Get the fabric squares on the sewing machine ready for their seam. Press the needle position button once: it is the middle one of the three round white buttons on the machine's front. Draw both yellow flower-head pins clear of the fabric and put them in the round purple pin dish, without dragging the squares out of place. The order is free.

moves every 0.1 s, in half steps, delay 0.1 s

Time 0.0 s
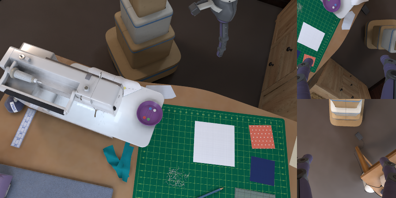C571 R450659468500600500543500410126t500426646i500574647e440579523 L548641348500600500457500590126t500575646i500426647e521567399

R502498504 L502496504
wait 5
L502498504
hold
hold
L498498505t500499500i500501500
L481508508497498503500t500488500i500512500
L460522508492496507500i500512500
L438534508489492509500t500489500i500511500
L425540511489490511500t500496501i500503501
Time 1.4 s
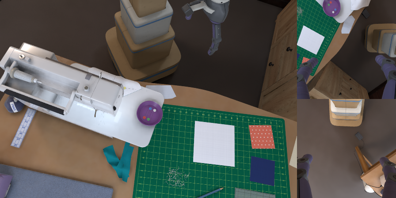C571 R450659468500600500543500410126t500426646i500574647e440579523 L542645349497600497455501589110t500564646i500437647e517567400

L417546512488490513500t500488502i500522502
L414548511487490516500t500501499i500503499
L410552513485488517500t500501499e450516520
L412550512485490517500t500502499i500499499e454518521
L409550511487490516500t500499499i500496499
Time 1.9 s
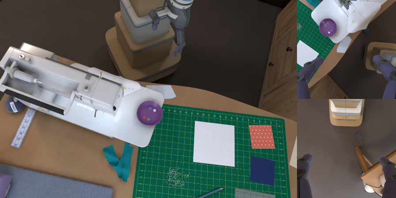C571 R450659468500600500543500410126t500426646i500574647e441579522 L518659351485598484446505584098t500560646i500445647e502572405

L409550511488490518500
L406552512488490518500
L407550510488490518500
L407550510488490518500
L409550509486490519500e452546520
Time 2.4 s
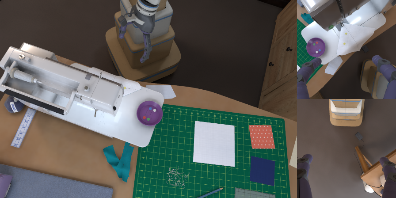C571 R450659468500600500543500410126t500426646i500574647e441579522 L493674352474592473437505578099t500558646i500443646e488580410

L408552507487490520500
L409548505489490520500
L415544504490492517500
L424540505492494516500
L442530506493496514500
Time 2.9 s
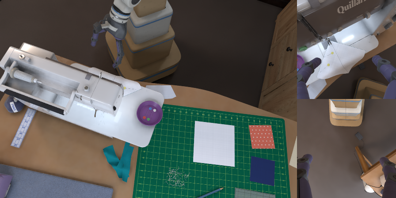C571 R450659468500600500543500410126t500426646i500574647e441579522 L469688353463585461430502571099t500558646i500443646e475594418

L457520505494496511500
L477506503
L494500502
hold
hold
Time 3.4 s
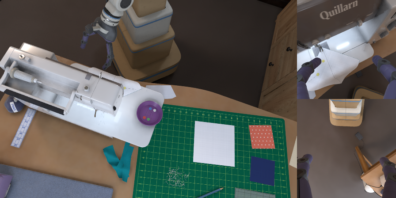C571 R450659468500600500543500410126t500426646i500574647e441579522 L461692353459581458428500570099t500558646i500443646e471602422

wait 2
L502494504
L502492506
hold
L503494503
hold
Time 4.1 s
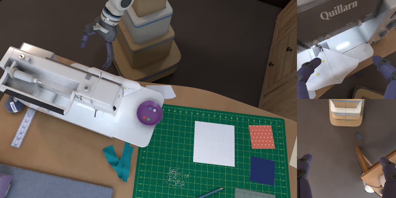C571 R450659468500600500543500410126t500426646i500574647e441579522 L461691354459581458428500570099t500558646i500443646e471601422

hold
L491504493
L482512483
L481512480
L484508481
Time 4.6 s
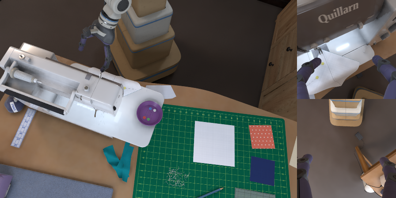C571 R450659468500600500543500410126t500426646i500574647e441579522 L459693351459581458428500570099t500558646i500443646e470603421

L490502485e502506488
L495498489e503502490
L498496490e501504491
L499496492e501504491
L497496493e501502493
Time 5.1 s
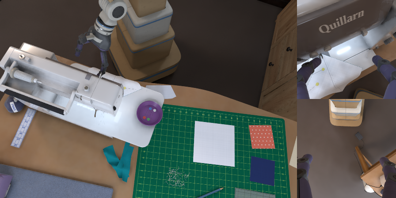C571 R450659468500600500543500410126t500426646i500574647e441579522 L457694346459581458428500570099t500558646i500443646e470605418

L498496494
L498496496
hold
Li500498500
hold
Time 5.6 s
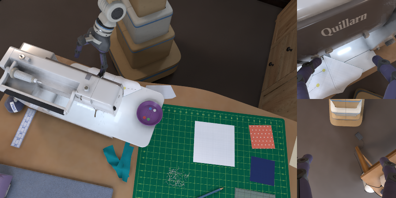C571 R450659468500600500543500410126t500426646i500574647e441579522 L456694345459581458428500569098t500558646i500443646e471605417

L499496503t500493500i500506500
L503496514t500487500i500513500
L509498529500500500500
L520506537509484507500t500493500i500513494
L530512535520468513500t500496499i500513487
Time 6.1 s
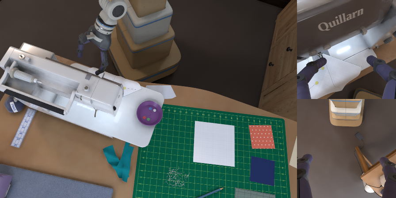C571 R450659468500600500543500410126t500426646i500574647e441579522 L457695348460581458427499568075t500546646i500455646e470605419

L531516522528458517500t500497497i500512485
L529520508531452518500t500494494i500510490
L529522501533450517500t500492490i500510495e513496462
L528522499532448515500t500488488i500510499e515494462
L526520500529448514500t500490490i500513499
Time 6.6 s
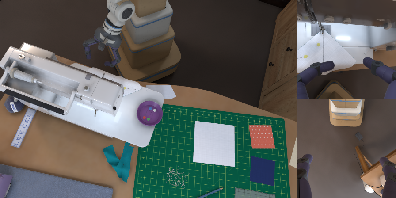C571 R450659468500600500543500410126t500426646i500574647e441579522 L465701351463586464408472528047t500537638i500473631e472604414

L526518500529448514500t500493495i500512500
L526520500529446514500t500495498i500505500
L526520500529446512500t500495500i500505500
L527520498527444513500t500495500e508514473
L525520498526446511500t500490500e505520476
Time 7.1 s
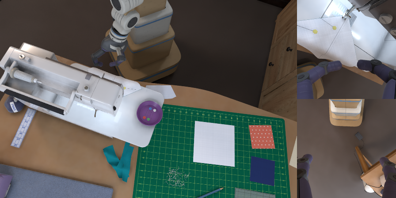C571 R450659468500600500543500410126t500426646i500574647e441579522 L472707351469590471413461472024t500525630i500485631e476604405

L527520498527444508500t500496499i500504498e508518473
L524520497527444508500t500491496i500513493
L524520495525444509500t500496500i500500501
L524520490523444508500i500497502e514518471
L523520487522444506500t500501501i500495502e508526477
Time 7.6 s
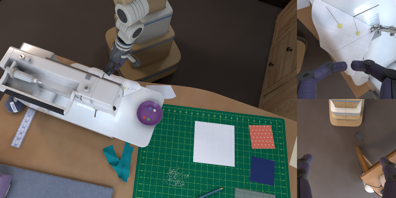C571 R450659468500600500543500410126t500426646i500574647e440579522 L478714349474594479444467424007t500515629i500492628e479607398

L520520485524442505500t500499501i500496501e514526471
L519520484521442504500e513526473
L520520481521440504500e515528472
L519520477520440502500t500499500e517530472
L518520475520440502500e518534471
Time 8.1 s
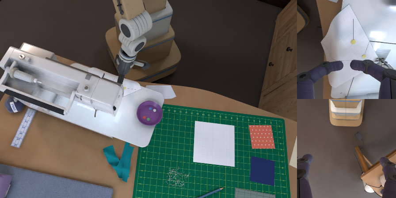C571 R450659468500600500543500410126t500426646i500574647e441579523 L484721344479597486494485401011t500514630i500487630e482613391

L518522475520440501500e527528465
L517522478517446500500
L510522483511464500500
L504520490504484500500
L500510496500494500500e504520494
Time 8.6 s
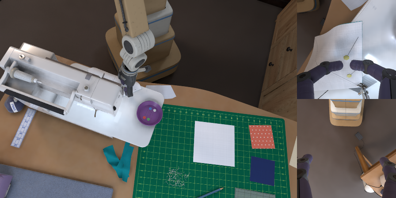C571 R450659468500600500543500410126t500426646i500574647e440579523 L487728337484598493538499407011t500514630i500487630e489620382

Le498512501
L500496504
hold
hold
hold
L502502506
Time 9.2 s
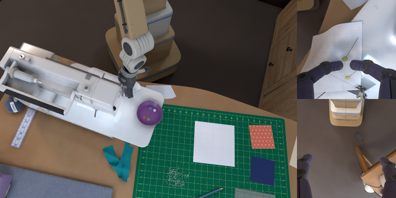C571 R450659468500600500543500410126t500426646i500574647e441579523 L487729337484598492539499408011t500514630i500487630e489622382

L503508507
L504508509
hold
L502498504
L502498504
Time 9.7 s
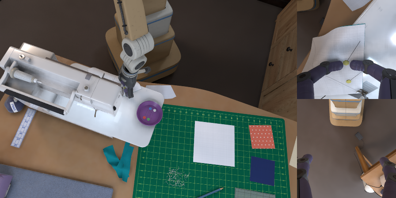C571 R450659468500600500543500410126t500426646i500574647e441579523 L487731338484598492539499408011t500514630i500487630e489623382

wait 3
Li500500501
hold
hold
Lt500495500i500505500
hold
Li500505500
Lt500500499i500502499
Lt500498498i500504498
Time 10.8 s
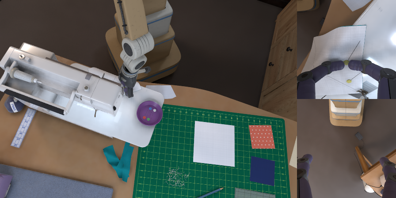C571 R450659468500600500543500410126t500426646i500574647e441579523 L487731338484598492539499408006t500511631i500489631e489623382

L501498502
hold
Lt500498499
L502496504
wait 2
L499492503
L497490503i500503499
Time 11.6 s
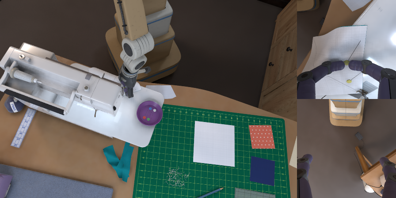C571 R450659468500600500543500410126t500426646i500574647e441579523 L487731338484598492539499408006t500512630i500489631e489623382

L489490505
L481494506e490506508
L472496505e486518512
L470496506i500502499
L466496507
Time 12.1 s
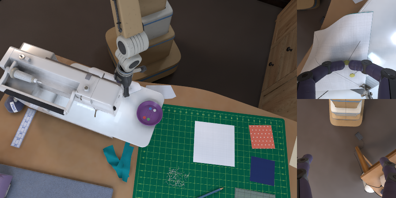C571 R450659468500600500543500410126t500426646i500574647e441579523 L482730338484598492539499408006t500512630i500489631e487624384

L467494509t500499500
L482484518
L498476527
L505480522t500499499
hold
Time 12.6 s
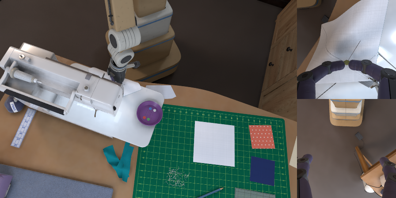C571 R450659468500600500543500410126t500426646i500574647e441579523 L477727342484598492539499408006t500512630i500489631e483622388

hold
hold
hold
hold
hold
hold
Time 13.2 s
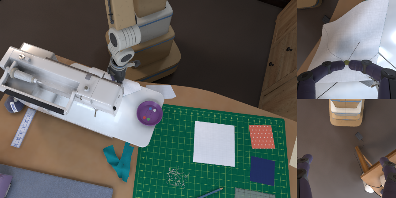C571 R450659468500600500543500410126t500426646i500574647e441579523 L477727342484598492539499408006t500512630i500489631e482621389

L519488494
L538478482501500502500
L555472471500500504500
L567470462
L573474446499500503500
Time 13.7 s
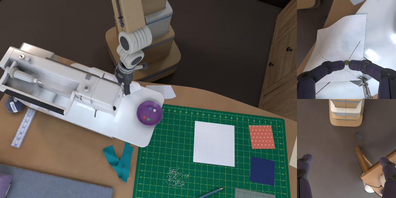C571 R450659468500600500543500410126t500426646i500574647e441579523 L486723337483598492539500408006t500512630i500489631e486619385

L574482433498500505500
L570490428
L566496428500498504500
L554498435
L541498447497500503500
